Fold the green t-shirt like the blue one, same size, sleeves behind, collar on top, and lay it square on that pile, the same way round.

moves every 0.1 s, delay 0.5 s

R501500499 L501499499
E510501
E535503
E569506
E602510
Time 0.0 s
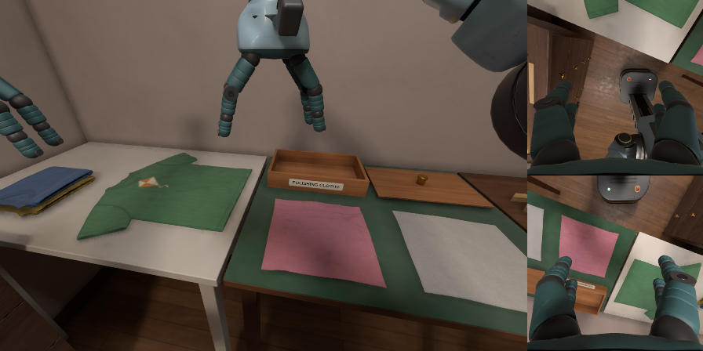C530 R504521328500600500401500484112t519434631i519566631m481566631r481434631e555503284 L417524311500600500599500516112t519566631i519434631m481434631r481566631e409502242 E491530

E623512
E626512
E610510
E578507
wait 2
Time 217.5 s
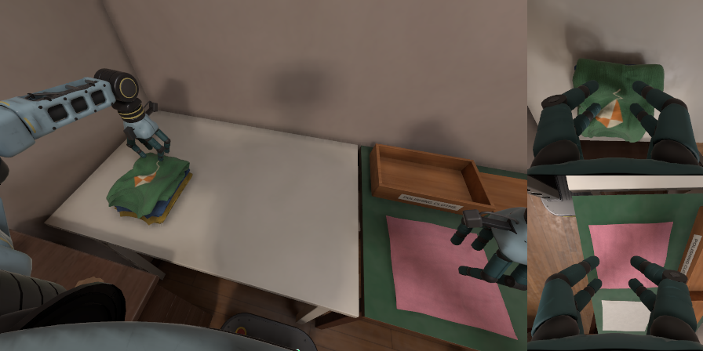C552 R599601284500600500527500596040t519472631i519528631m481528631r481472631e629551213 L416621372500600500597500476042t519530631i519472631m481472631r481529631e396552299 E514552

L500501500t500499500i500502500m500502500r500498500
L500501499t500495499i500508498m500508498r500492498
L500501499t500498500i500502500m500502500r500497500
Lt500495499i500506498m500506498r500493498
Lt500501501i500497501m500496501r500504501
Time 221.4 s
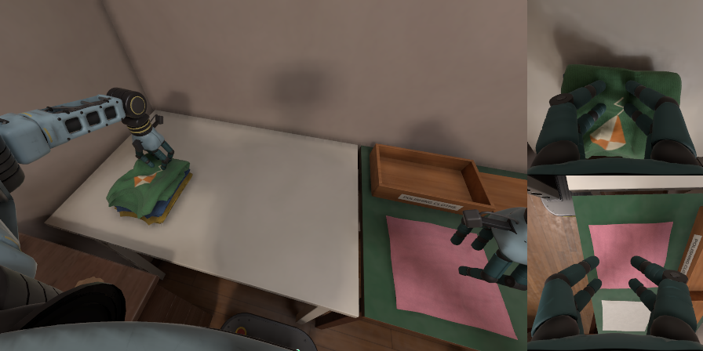C552 R599601284500600500527500596043t519470631i519529631m481529631r481471631e629551213 L416633373500600500597500476025t519521631i519480631m481479631r481521631e398556301 E514552

Rt500496500i500504500m500505500r500495500 L500489498t500503500i500496500m500497500r500503500
Rt500497500i500503500 L500488498
Rt500496500i500504500m500504500r500496500 L500487499t500505500i500494500m500495500r500505500
Rm500503500r500497500 L500487499t500504500m500495500r500505500
Rt500496500i500505500m500504500r500496500 L500486498t500505500i500495500m500495500r500505500
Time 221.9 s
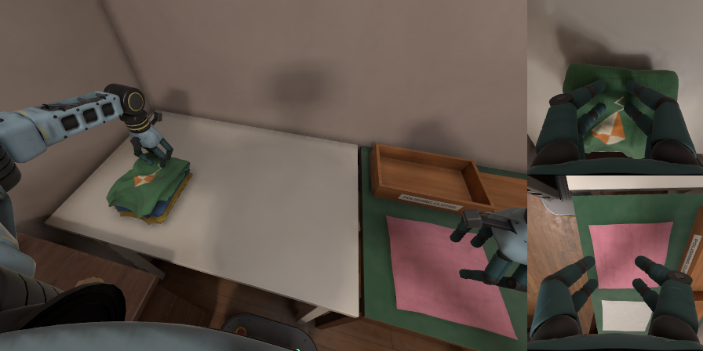C552 R599601284500600500527500596055t519465631i519535631m481535631r481465631e629551213 L416630373500600500597500476025t519521631i519480631m481479631r481521631e397555300 E514552

L500485498t500505500i500495500m500495500r500505500
Rt500495500i500505500m500505500r500495500e500500501 L500483498t500505500i500495500m500495500r500505500e500492500
L499482497t500505500i500494500m500494500r500505500
Rt500496500i500504500m500505500r500495500 L499480496t500505500i500495500m500494500r500505500
Ri500503500 L499478494t500505500i500494500m500494500r500506500
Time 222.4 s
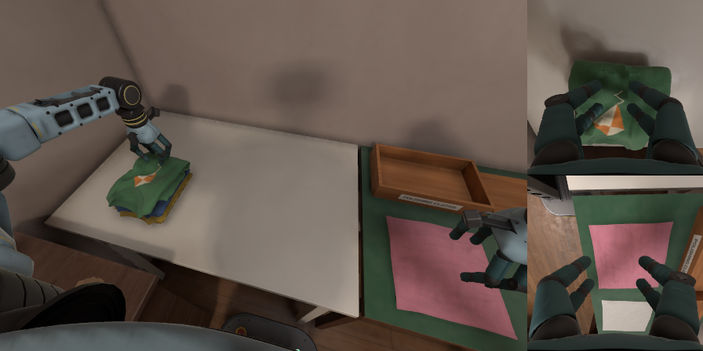C552 R599601284500600500527500596064t519460631i519540631m481540631r481460631e629551213 L416625372500600500597500476038t519527631i519473631m481473631r481527631e397554300 E514552

Rt500496500i500504500m500504500r500496500 L499477492t500505500i500495500m500495500r500506500
Rm500503500r500497500 L498476491t500505500i500494500m500494500r500506500
Rt500496500i500505500m500504500r500496500 L499475490t500505500i500494500m500495500r500506500
L498475490499500500500t500506500i500494500m500494500r500506500
Rt500496500i500505500m500505500r500495500 L498476489t500505500i500494500m500494500r500506500
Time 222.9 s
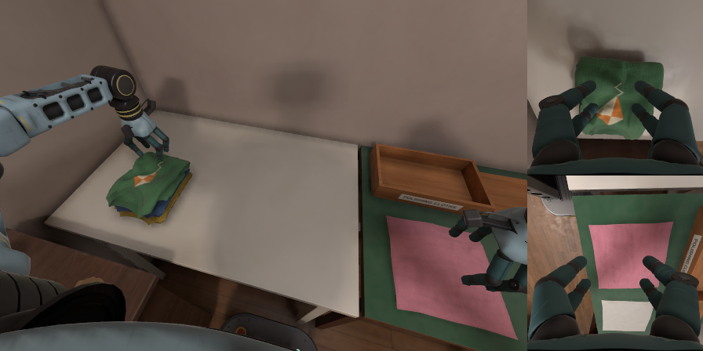C552 R599601284500600500527500596076t519454631i519546631m481546631r481454631e629551213 L415618371500600500597500476053t519535631i519466631m481465631r481534631e395551298 E514552

L498477488t500505500i500494500m500494500r500506500
Rt500496500i500504500m500505500r500495500 L498478488t500505500i500494500m500494500r500506500
Ri500503500 L498480486t500506500i500494500m500494500r500506500
Rt500496500i500504500m500504500r500496500 L497481485t500506500i500494500m500494500r500506500
L496482483t500505500i500494500m500494500r500506500
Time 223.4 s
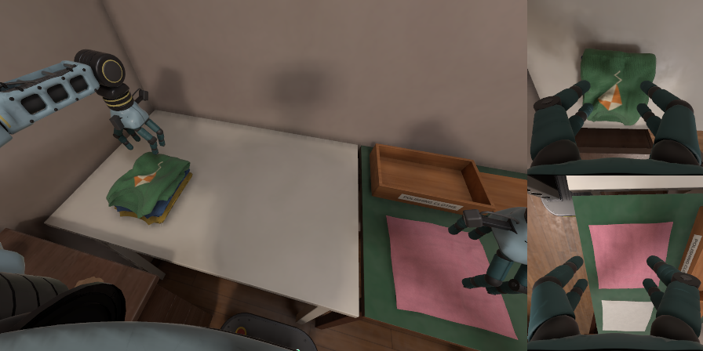C552 R599601284500600500527500596086t519449631i519551631m481551631r481449631e629551213 L415608368500600500597500476069t519543632i519458631m481458631r481543631e392549295 E514552

Rt500496500i500505500m500504500r500496500 L496483481t500506500i500494500m500494500r500506500
L496484479i500494500m500494500r500505500
Rt500496500i500504500m500504500r500496500 L496484478t500506500i500494500m500494500r500506500
Ri500503500 L495485477i500495500m500495500r500505500
Rt500496500i500504500m500504500r500496500 L495486477t500506500i500494500m500494500r500507500
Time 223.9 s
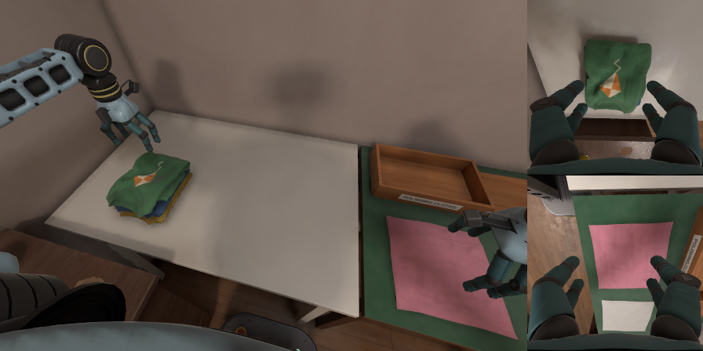C552 R599601284500600500527500596097t519443631i519556631m481556631r481444631e629551213 L414600363500600500597500476086t519551632i519449631m481449631r481551631e389548290 E514552

L495486477i500495500m500495500
Rt500496500i500504500m500504500r500496500 L496487477t500506500i500494500m500494500r500506500
L496488477i500495500m500495500
L496490478r500503500
L497492484
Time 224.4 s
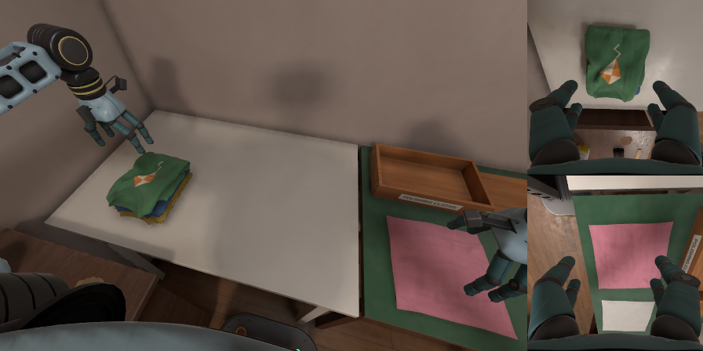C552 R599601284500600500527500596108t519438631i519562631m481562631r481438631e629551213 L412594354500600500597500476103t519560632i519441631m481441631r481559631e385549283 E514552

hold
hold
hold
hold
L499508499500501500500t500498500i500504501m500504501r500497501
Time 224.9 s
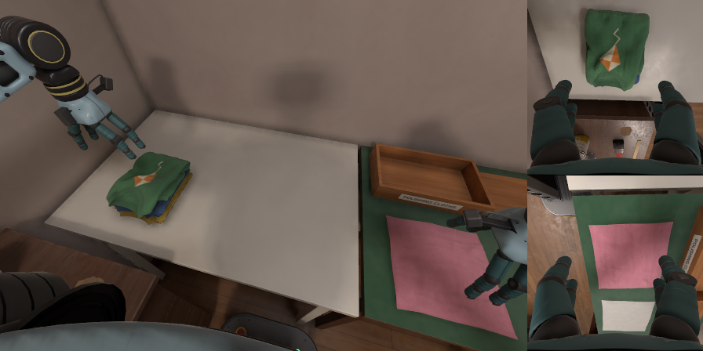C551 R599601284500600500527500596112t519434631i519566631m481566631r481434631e629551213 L410589346500600500597500476112t519566632i519434631m481434631r481566631e382550277 E514552

L497517498t500494502i500510503m500509503r500491503
L496525498501502500500t500498500i500501501m500501501r500499501
L495529498501502500500t500497501i500505502m500505502r500495502
L495530498501502500500t500499498i500500498m500500498r500500498
L495531498500502500500t500498499m500501498
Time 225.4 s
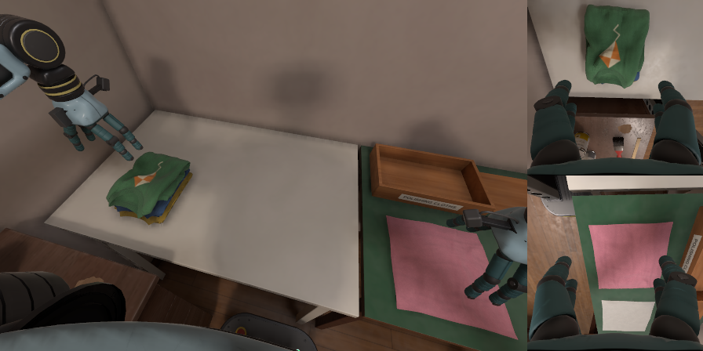C551 R599601284500600500527500596112t519434631i519566631m481566631r481434631e629551213 L410589345500600500597500476112t519565632i519434631m481434631r481566631e382550276 E514552

L495532498500502500500t500498499i500500498m500500498r500500498
L496532498500502500500t500496500i500502499m500502499r500498499
L496531498501502500500t500496500i500504500m500504500r500496500
L496529498501502500500t500496500i500504500m500504500r500496500
L496528498501502500500t500496500i500504500m500504500r500496500
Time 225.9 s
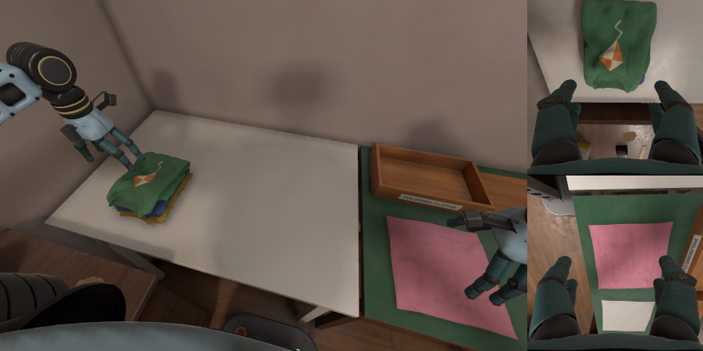C551 R599601284500600500527500596112t519434631i519566631m481566631r481434631e629551213 L408601345500600500596500474104t519560632i519440632m481440632r481561632e381552274 E514552

L497526498500502500500t500496500i500504500m500504500r500496500
L497525498500502500500i500504500m500504500r500496500
L498523498i500504500m500504500r500496500
L498521498t500494500i500510501m500509501r500491501
L499519498501501500500t500499500i500502500m500502500r500498500
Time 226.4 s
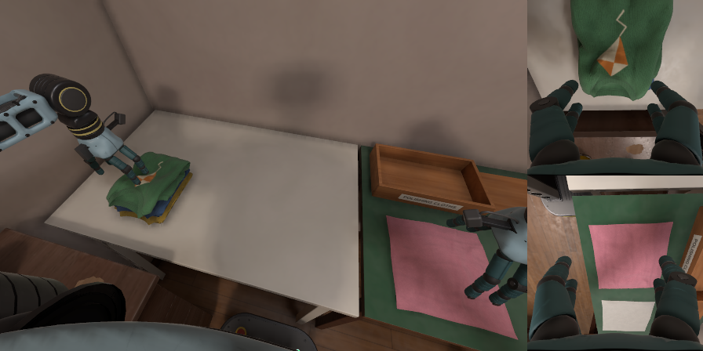C551 R599601284500600500527500596112t519434631i519566631m481566631r481434631e629551213 L407613345500600500596500471094t519554632i519444631m481444631r481556631e381553273 E514552

L499516499t500501499i500498499m500499499r500501499
L499514499500501500500i500496499
L499509499500501500500t500502500
Lm500499500r500501500
hold
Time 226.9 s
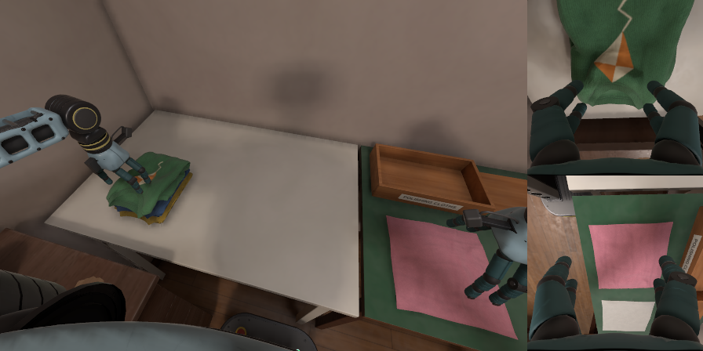C551 R599601284500600500527500596112t519434631i519566631m481566631r481434631e629551213 L406623344500600500595500469081t519549632i519452632m481451632r481549632e381553273 E514552

hold
hold
hold
L500500499
L501502499
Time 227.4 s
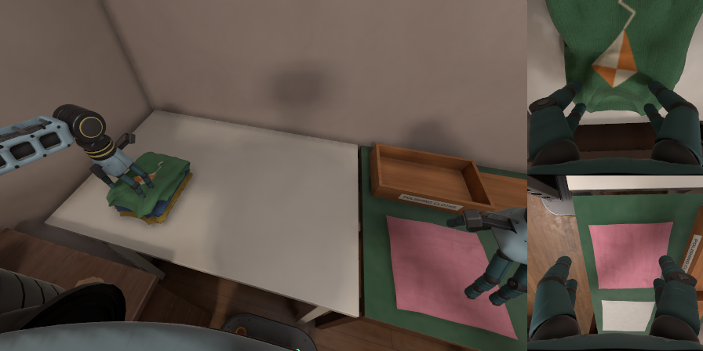C551 R599601284500600500527500596112t519434631i519566631m481566631r481434631e629551213 L405627344500600500595500468087t519552631i519448631m481448631r481552631e381554274 E514552

L501505498
L501506498
L500507498
L500507499
L500507499
L500507499
L500507499
L500507499
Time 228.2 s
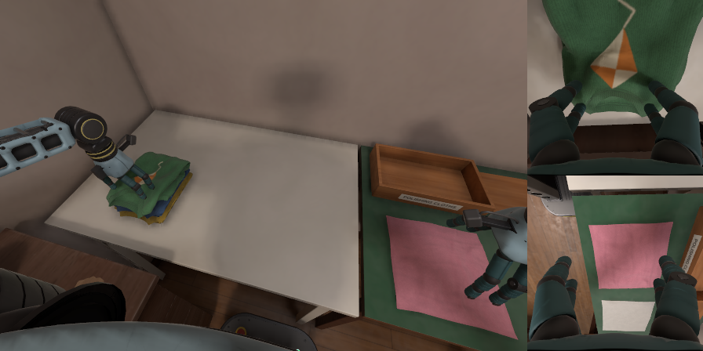C551 R599601284500600500527500596112t519434631i519566631m481566631r481434631e629551213 L406628344500600500595500468087t519552631i519448631m481448631r481552631e381554274 E514552

L500507499
L500505499
L501503498500498500500
L502501498500497500500
L502500497500495500500
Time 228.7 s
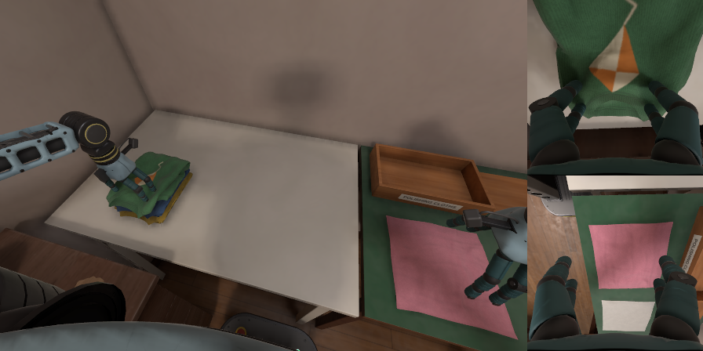C551 R599601284500600500527500596112t519434631i519566631m481566631r481434631e629551213 L406632344500600500595500468088t519552631i519448631m481448631r481552631e381554275 E514552

L503500497500495500500
L503500496500494500500
L503500496500494500500
L503499496500494500500
L503499497500495500500
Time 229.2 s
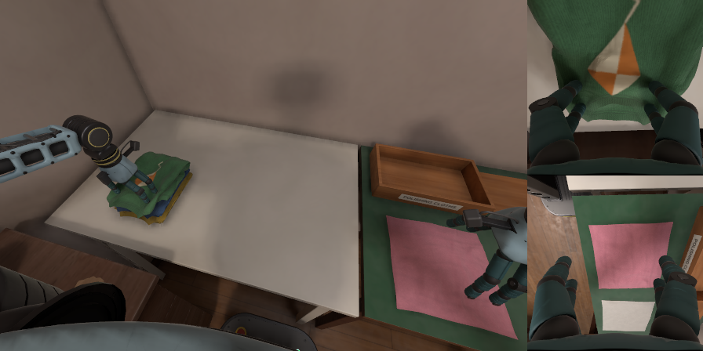C551 R599601284500600500527500596112t519434631i519566631m481566631r481434631e629551213 L406633344500600500595500470088t519552631i519448631m481448631r481552631e382554275 E514552

L502499497500495500500t500500499
L502500498
hold
hold
hold
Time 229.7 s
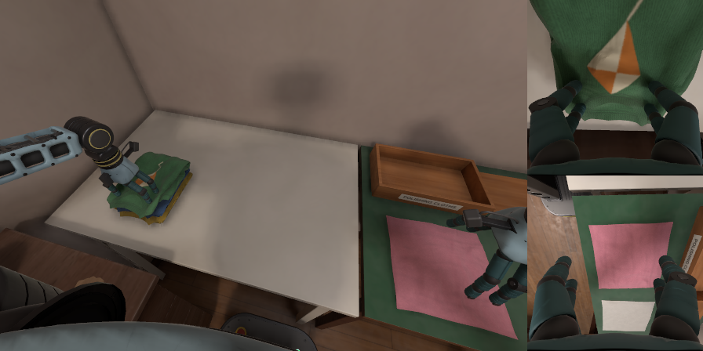C551 R599601284500600500527500596112t519434631i519566631m481566631r481434631e629551213 L407633342500600500597500478087t519552631i519448631m481448631r481552631e381554275 E514552

hold
L501499498501499500500
L502499498501497500500t500501501
L503500497501496500500
L503500497500496500500
L503500497500496500500
L503499497500496500500
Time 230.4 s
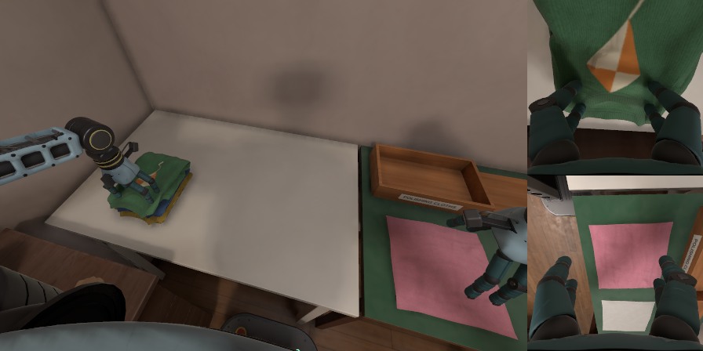C551 R599601284500600500527500596112t519434631i519566631m481566631r481434631e629551213 L408633342500600500598500481087t519552630i519448631m481448631r481552631e381554274 E514552

L503499498
L502500498500498500500
hold
L501500499
hold
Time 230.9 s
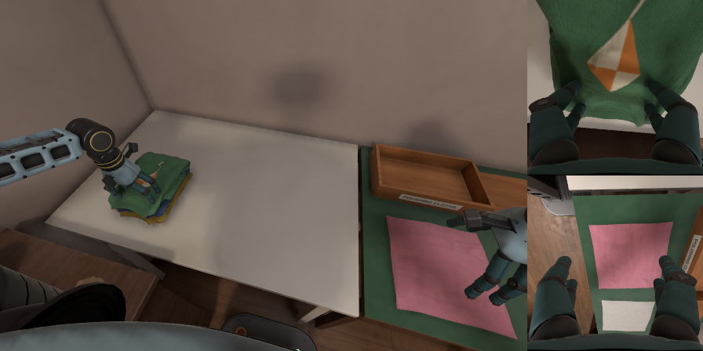C551 R599601284500600500527500596112t519434631i519566631m481566631r481434631e629551213 L409634341500600500599500486087t519552631i519448631m481448631r481552631e381554274 E514552

hold
Lt500501499
L500499499
L500497499
L501494499
L501491499
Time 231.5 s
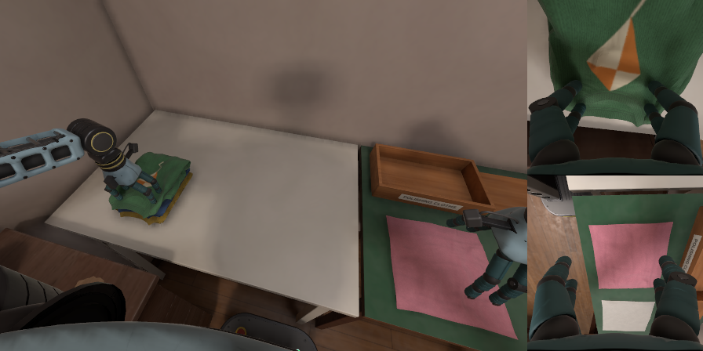C551 R599601284500600500527500596112t519434631i519566631m481566631r481434631e629551213 L409634341500600500599500488087t519552631i519448631m481448631r481552631e381554274 E514552

L501488499
L500486499499500500500
L500484499t500500501
L500482499
L500480499500500500500t500501500i500498500m500498500r500502500
L500476500
L500474501t500503500i500496500m500496500r500504500
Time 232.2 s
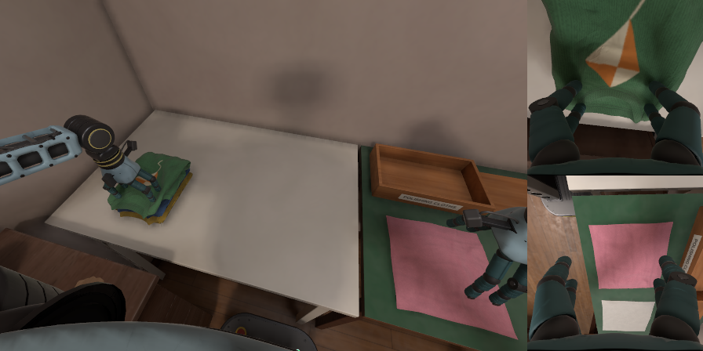C551 R599601284500600500527500596112t519434631i519566631m481566631r481434631e629551213 L409630341500600500599500488088t519553631i519448631m481448631r481552631e381554273 E514552

L501470503500501500500
L502467505500502500500t500504500i500496500m500496500r500504500
L503464509500503500500i500497500
L503463511500503500500t500504500i500496500m500496500r500504500
L504464511500504500500
